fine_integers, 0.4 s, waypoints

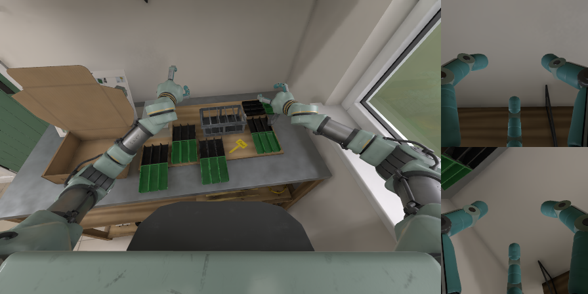R 721 -225 213, 91 25 -34, 20 44 87, 75, tips 0 -46 147, 39 23 147, -39 23 147. L 704 185 295, 98 3 -17, -9 92 -38, 75, tips 0 46 147, 39 -23 147, -39 -23 147. Base. Head 0 54. Camera 100 -1 678, 58 0 -81, 0 -100 0
72092,-22468,21318,9063,18316,9553,7476,0,-4561,14652,3925,2255,14677,-3927,2253,14677,70377,18522,29476,-3682,17126,-2678,7522,0,4597,14677,3935,-2265,14656,-3939,-2268,14656,0,0,0,16,9435

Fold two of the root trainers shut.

64171,-24283,12878,15963,20608,5676,7470,0,-4545,14651,3901,2304,14684,-3900,2306,14684,62752,16425,15721,-786,23396,-206,7549,0,4584,14677,3928,-2302,14676,-3932,-2302,14676,-4,3,-2,15,9423
